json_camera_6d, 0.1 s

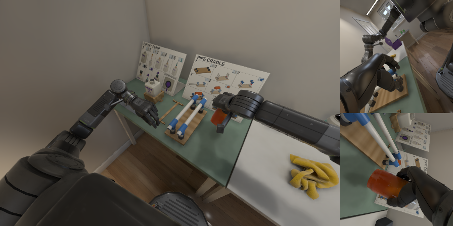R 264 -13 571, 56 29 78, -58 -54 61, 69, tips 17 4 124, 21 88 125, 4 88 125, -12 87 122, -27 88 109. L -81 52 563, 45 76 48, -68 -5 73, 32, tips 15 -23 124, 24 -71 125, 6 -71 126, -10 -40 66, -21 -39 59. Base. Head 26 46. Camera 594, -2 -66 -75
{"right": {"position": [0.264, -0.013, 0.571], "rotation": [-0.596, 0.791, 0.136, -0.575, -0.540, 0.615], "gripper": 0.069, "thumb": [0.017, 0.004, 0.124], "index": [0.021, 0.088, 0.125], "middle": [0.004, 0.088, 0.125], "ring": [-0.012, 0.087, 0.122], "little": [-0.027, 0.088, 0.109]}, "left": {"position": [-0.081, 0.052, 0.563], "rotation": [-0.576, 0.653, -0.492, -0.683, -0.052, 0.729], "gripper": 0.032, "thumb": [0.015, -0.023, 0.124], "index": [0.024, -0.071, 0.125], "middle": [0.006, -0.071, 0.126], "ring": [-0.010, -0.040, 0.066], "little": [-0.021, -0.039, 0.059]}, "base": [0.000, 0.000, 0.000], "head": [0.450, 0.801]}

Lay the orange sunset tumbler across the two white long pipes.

{"right": {"position": [0.238, -0.026, 0.570], "rotation": [-0.653, 0.757, -0.019, -0.621, -0.521, 0.586], "gripper": 0.054, "thumb": [0.014, 0.037, 0.120], "index": [0.021, 0.070, 0.124], "middle": [0.004, 0.078, 0.124], "ring": [-0.012, 0.083, 0.122], "little": [-0.027, 0.086, 0.109]}, "left": {"position": [-0.081, 0.052, 0.563], "rotation": [-0.576, 0.654, -0.491, -0.682, -0.053, 0.729], "gripper": 0.032, "thumb": [0.015, -0.023, 0.124], "index": [0.024, -0.071, 0.125], "middle": [0.006, -0.070, 0.125], "ring": [-0.010, -0.040, 0.066], "little": [-0.021, -0.039, 0.059]}, "base": [0.000, 0.000, 0.000], "head": [0.449, 0.801]}
